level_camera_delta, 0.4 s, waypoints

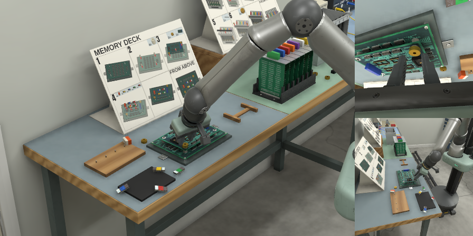R 8 938 1564, -16 85 50, -87 11 -47, 24. Base. Camera 1004, -1 48 88, 100 2 0

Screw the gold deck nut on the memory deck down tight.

R499502503460459472500 B500500500
